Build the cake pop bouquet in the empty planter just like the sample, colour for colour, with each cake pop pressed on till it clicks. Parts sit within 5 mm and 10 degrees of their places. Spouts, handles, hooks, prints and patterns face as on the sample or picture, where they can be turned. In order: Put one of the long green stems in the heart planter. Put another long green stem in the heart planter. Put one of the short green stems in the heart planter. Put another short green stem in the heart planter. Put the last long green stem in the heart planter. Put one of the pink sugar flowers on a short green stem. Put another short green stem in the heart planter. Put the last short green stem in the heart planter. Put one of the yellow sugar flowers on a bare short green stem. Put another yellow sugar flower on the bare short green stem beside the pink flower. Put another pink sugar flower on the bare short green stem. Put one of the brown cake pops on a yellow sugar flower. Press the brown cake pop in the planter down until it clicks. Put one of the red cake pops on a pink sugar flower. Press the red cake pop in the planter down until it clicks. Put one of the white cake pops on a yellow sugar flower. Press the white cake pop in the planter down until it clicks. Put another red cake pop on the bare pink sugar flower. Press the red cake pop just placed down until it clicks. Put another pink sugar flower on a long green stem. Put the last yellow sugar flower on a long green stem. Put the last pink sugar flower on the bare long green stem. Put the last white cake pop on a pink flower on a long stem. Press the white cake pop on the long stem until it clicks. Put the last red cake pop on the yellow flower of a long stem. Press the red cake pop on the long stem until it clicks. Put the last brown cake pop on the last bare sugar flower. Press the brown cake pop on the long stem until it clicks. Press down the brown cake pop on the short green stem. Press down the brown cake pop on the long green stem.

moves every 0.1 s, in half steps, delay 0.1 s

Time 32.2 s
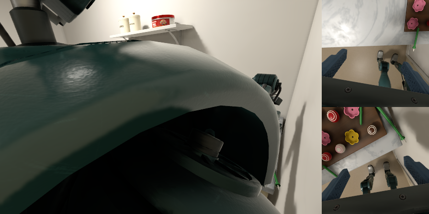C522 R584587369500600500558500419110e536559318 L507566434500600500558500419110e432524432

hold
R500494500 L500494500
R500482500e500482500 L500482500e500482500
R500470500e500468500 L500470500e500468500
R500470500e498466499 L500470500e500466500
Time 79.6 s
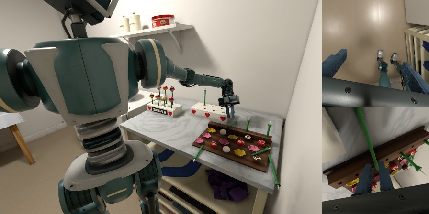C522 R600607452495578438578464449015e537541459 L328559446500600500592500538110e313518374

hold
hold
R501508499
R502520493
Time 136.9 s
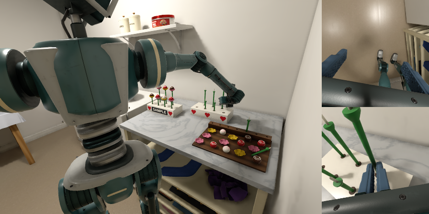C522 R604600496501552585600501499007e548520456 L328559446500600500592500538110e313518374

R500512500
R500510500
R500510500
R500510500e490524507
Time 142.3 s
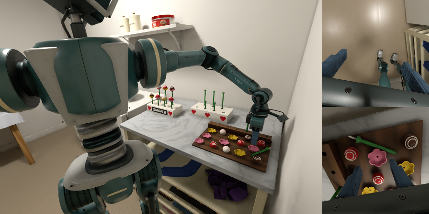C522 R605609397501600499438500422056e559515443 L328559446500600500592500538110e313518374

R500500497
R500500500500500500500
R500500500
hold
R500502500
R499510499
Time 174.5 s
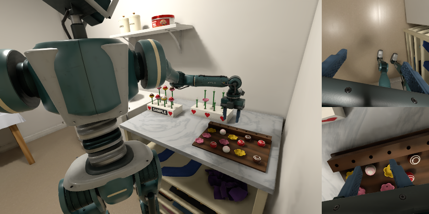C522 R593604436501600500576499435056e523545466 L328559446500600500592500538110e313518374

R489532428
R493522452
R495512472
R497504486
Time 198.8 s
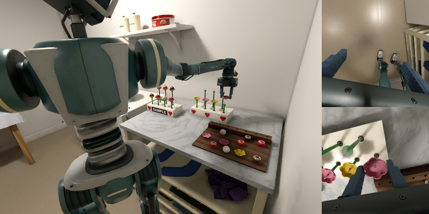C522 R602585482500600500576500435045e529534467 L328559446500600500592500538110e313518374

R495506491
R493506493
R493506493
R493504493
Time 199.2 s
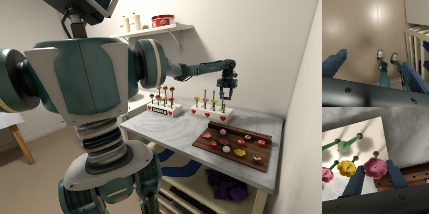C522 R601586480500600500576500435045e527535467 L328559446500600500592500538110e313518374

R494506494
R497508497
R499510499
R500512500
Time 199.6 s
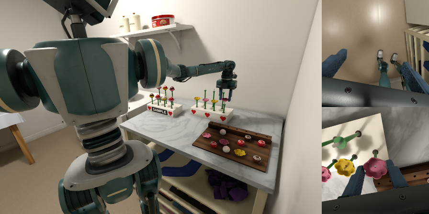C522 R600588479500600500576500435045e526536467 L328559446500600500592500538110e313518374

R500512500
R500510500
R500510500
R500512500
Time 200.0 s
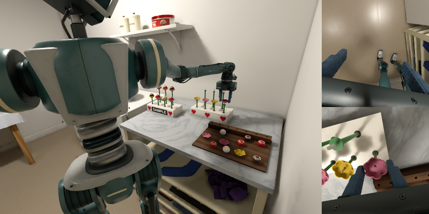C522 R600590479500600500576500435045e526537467 L328559446500600500592500538110e313518374

R500512500
R500512500
R500510500
R500510500
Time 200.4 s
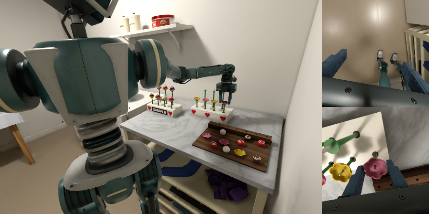C522 R600593479500600500576500435045e526538467 L327559446500600500592500538110e313518374

R500510500
hold
R500500500
hold
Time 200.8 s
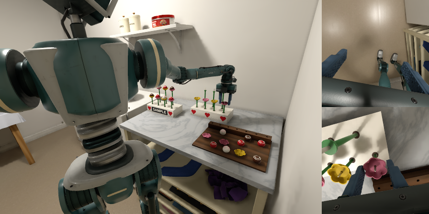C522 R600594479500600500576500435045e526539466 L327559446500600501592500538110e313518374

hold
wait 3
R500500500500500500508
hold
hold
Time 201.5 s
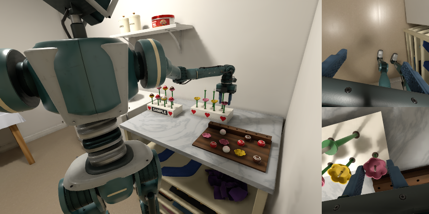C522 R600594479500600500576500435049e526539467 L327559446500600500592500538110e313518374

hold
hold
hold
R501490501
R500478500
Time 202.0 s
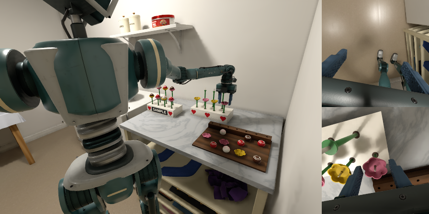C522 R600594479500600500576500435053e526539467 L328559446500600500592500538110e313518374

R500460497
R500448489
R507460455
R510484418
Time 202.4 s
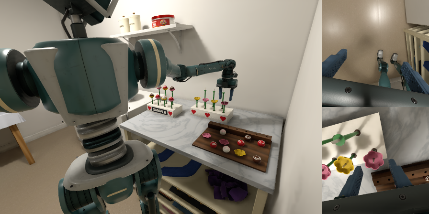C522 R600584477500600500576500435053e526536468 L327559446500600500592500538110e313518374

R514512401
R514534398500500500488
R514544401
R512548403e522520479
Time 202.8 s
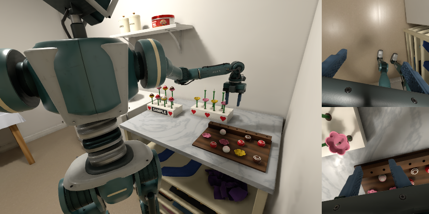C522 R603588455500600501576501435053e529540465 L328559446500600500592500538110e313518374

R512550403
R512548403499500499500
R512548406
R512546408
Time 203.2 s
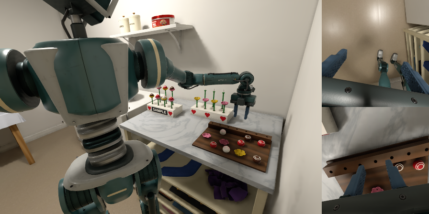C522 R606599434500600500576500435041e534544460 L328559446500600500592500538110e313518374

R512538422
R508530439
R505520459
R503512475
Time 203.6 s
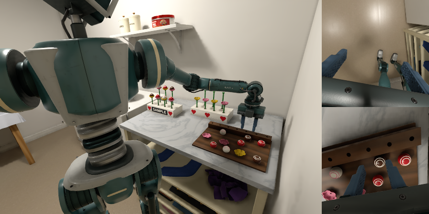C522 R608607418500600500576500435041e541547453 L328559446500600500592500538110e313518374

R500506489
R500502497
hold
hold
R497510500
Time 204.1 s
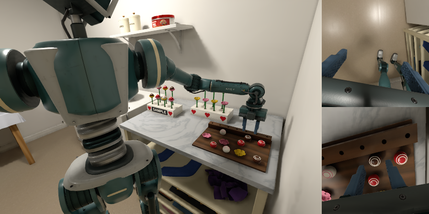C522 R608608416500600500576500435041e542548451 L327559446500600500592500538110e313518374

R496524498
R497538500500498500500
R497544500500498500497
R500536500
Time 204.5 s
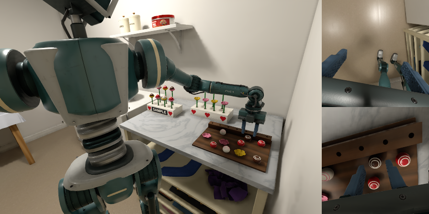C522 R608613416500600500576500435041e542549450 L327559446500600500592500538110e313518374

R500524500500500500497
R500512500
R500504500500500500497
hold
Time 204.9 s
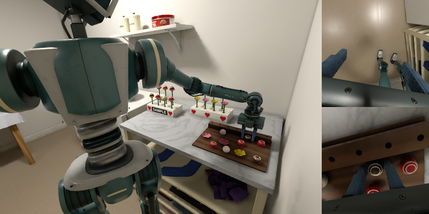C522 R608619416500600500577500436036e542551449 L328559446500600500592500538110e313518374

R500500500500500500497
hold
R500500500500500500497
R500498500
R500488500
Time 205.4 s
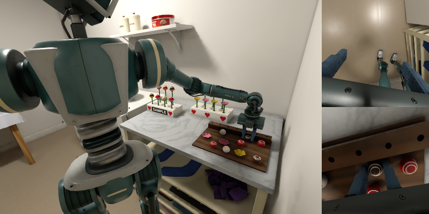C522 R608619416500600500577500436030e542551449 L327559446500600500592500538110e313518374

R500476500500500500497
R498456504
R495438513
R484430538500500500497
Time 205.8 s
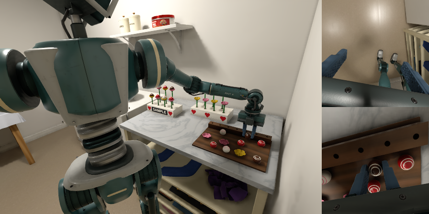C522 R607614416500600500577500436028e541550451 L328559446500600500592500538110e313518374

R472432566
R463442585
R458452595
R457456599500500500497e438480545
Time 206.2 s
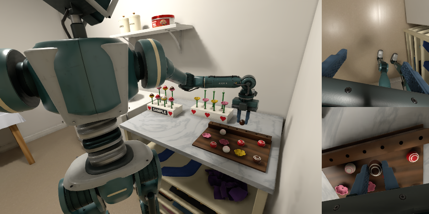C522 R602599429500600500577500436026e533546459 L327559446500600500592500538110e313518374

R457456599
R457458599
R458462601
R457468602
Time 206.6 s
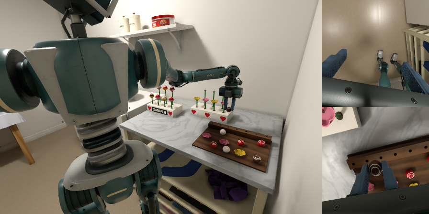C522 R593589451501600500577499436025e519542468 L327559446500600500592500538110e313518374

R457474602
R455482604
R455488606
R455494606
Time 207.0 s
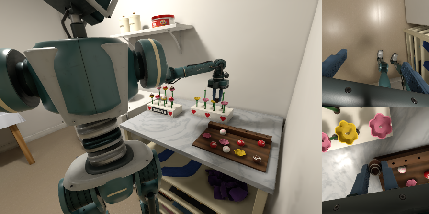C522 R583583473501600500576499436025e508538473 L327559446500600500592500538110e313518374

R454498605
R455500604
R458500601
R463500588
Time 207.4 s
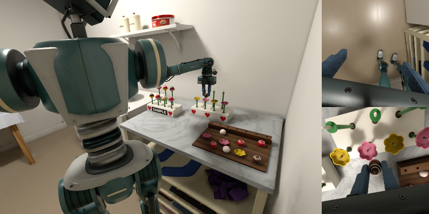C522 R573582497500600499577499436025e501535475 L327559446500600500592500538110e313518374

R470502570e500480506
R479500548501502501500
R488500528
R495500513
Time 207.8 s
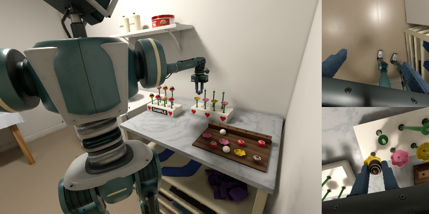C522 R566582513500600499576500435025e501531476 L327559446500600500592500538110e313518374

hold
hold
hold
R499502499
R497504494
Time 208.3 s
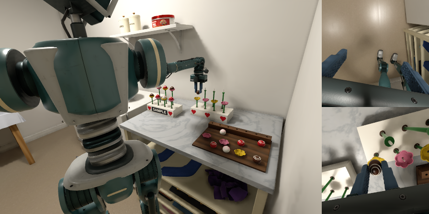C522 R565582514500600500576500435025e501531476 L327559446500600500592500538110e313518374

R496506493500498500500
R495506491
R495506491
R495506491
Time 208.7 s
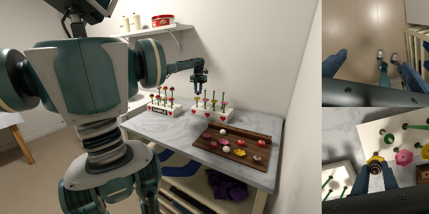C522 R564583513500600500577500436025e499532476 L327559446500600500592500538110e313518374

R495506491
R495506491
R496508496500500500507
R499508499
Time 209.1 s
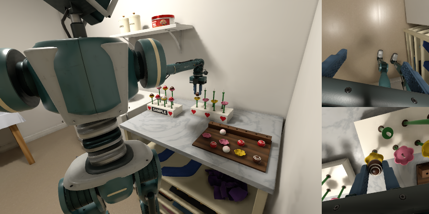C522 R563585511500600500577500436028e497533475 L327559446500600500592500538110e313518374

R500510500500500500507
R500512500
R500512500500500500507
R500510500
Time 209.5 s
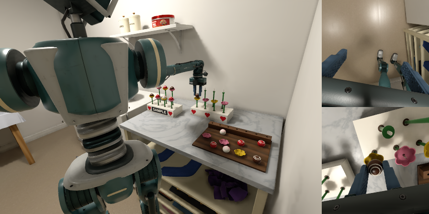C522 R563587511500600500577500436030e497534475 L328559446500600500592500538110e313518374

R500510500
R500512500
R500512500
R500510500
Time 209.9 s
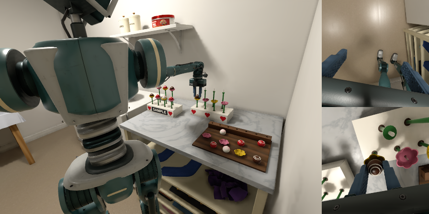C522 R563590511500600500577500436030e497535475 L327559446500600500592500538110e313518374

R500508500
R500500500
hold
hold
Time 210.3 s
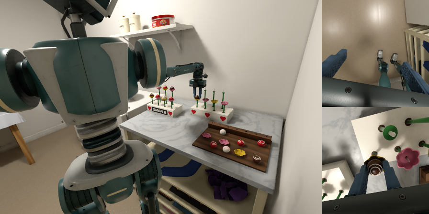C522 R563590511500600500577500436030e497536475 L327559446500600501592500538110e313518374

hold
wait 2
R500500500500500500510
R500500500500500500509
hold
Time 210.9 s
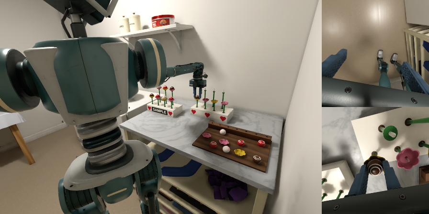C522 R563590511500600500577500436031e497536475 L327559446500600500592500538110e313518374

hold
R499498501
R500490500
R500480500
